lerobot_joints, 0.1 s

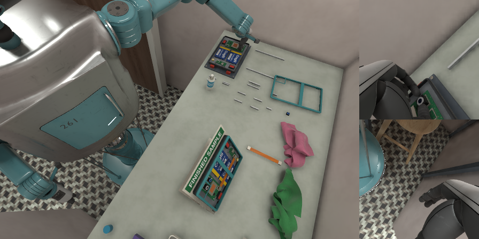R joints -42 14 0 128 0 -80 0, 92 -304 713, -58 -24 -78, 79 5 -61, 96, tips 15 -12 123, 21 106 124, 4 106 125. L joints 89 101 -123 68 58 -49 100, 163 821 870, -1 4 -100, 29 -96 -4, 9, tips 18 -30 107, 18 -64 109, 7 -44 66. Torso joints 329. Base. Camera 506 53 1544, -33 29 -90, 68 73 -2
{"right_j1.pos": -42.1, "right_j2.pos": 14.3, "right_j3.pos": -0.2, "right_j4.pos": 128.0, "right_j5.pos": 0.1, "right_j6.pos": -79.8, "right_j7.pos": 0.3, "right_grip.pos": 100, "right_thumb_x.pos": 15.0, "right_thumb_y.pos": -12.0, "right_thumb_z.pos": 123.1, "right_index_x.pos": 21.2, "right_index_y.pos": 105.6, "right_index_z.pos": 124.3, "right_middle_x.pos": 4.1, "right_middle_y.pos": 106.3, "right_middle_z.pos": 125.3, "left_j1.pos": 88.9, "left_j2.pos": 101.5, "left_j3.pos": -122.9, "left_j4.pos": 68.4, "left_j5.pos": 58.4, "left_j6.pos": -49.0, "left_j7.pos": 99.8, "left_grip.pos": 10, "left_thumb_x.pos": 18.0, "left_thumb_y.pos": -29.6, "left_thumb_z.pos": 106.8, "left_index_x.pos": 18.1, "left_index_y.pos": -63.8, "left_index_z.pos": 108.5, "left_middle_x.pos": 6.6, "left_middle_y.pos": -43.9, "left_middle_z.pos": 66.4, "t1.pos": 329.2, "forward.pos": 0.0, "left.pos": 0.0, "turn_left.pos": 0.0}

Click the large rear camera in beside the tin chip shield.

{"right_j1.pos": -42.1, "right_j2.pos": 14.3, "right_j3.pos": -0.2, "right_j4.pos": 128.0, "right_j5.pos": 0.1, "right_j6.pos": -79.8, "right_j7.pos": 0.3, "right_grip.pos": 100, "right_thumb_x.pos": 15.0, "right_thumb_y.pos": -12.0, "right_thumb_z.pos": 123.1, "right_index_x.pos": 21.2, "right_index_y.pos": 105.6, "right_index_z.pos": 124.3, "right_middle_x.pos": 4.0, "right_middle_y.pos": 106.3, "right_middle_z.pos": 125.3, "left_j1.pos": 88.9, "left_j2.pos": 101.5, "left_j3.pos": -122.8, "left_j4.pos": 68.4, "left_j5.pos": 58.4, "left_j6.pos": -49.0, "left_j7.pos": 99.8, "left_grip.pos": 9, "left_thumb_x.pos": 18.0, "left_thumb_y.pos": -29.3, "left_thumb_z.pos": 106.7, "left_index_x.pos": 18.1, "left_index_y.pos": -63.8, "left_index_z.pos": 107.5, "left_middle_x.pos": 6.6, "left_middle_y.pos": -43.9, "left_middle_z.pos": 72.4, "t1.pos": 329.2, "forward.pos": -0.1, "left.pos": -0.1, "turn_left.pos": 0.0}
